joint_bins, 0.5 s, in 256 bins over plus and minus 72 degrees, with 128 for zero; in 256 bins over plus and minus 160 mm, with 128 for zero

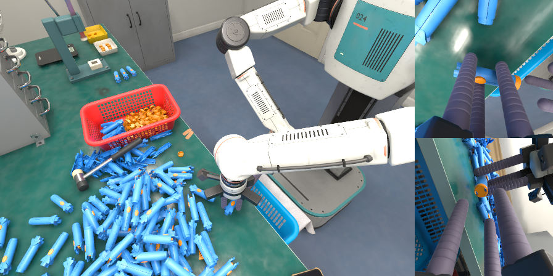R joints 84 15 47 106 -56 101 -21, 632 52 794, 95 32 -4, -12 49 87, 42. L joints 100 15 57 65 91 81 -23, 718 85 790, -4 -1 -100, -66 -75 4, 32. Torso joints 670. Camera 933 310 1439, -34 -56 -75, -84 54 -2

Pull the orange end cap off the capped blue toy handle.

129 124 127 119 131 122 127 92 128 128 128 128 128 128 128 50 128
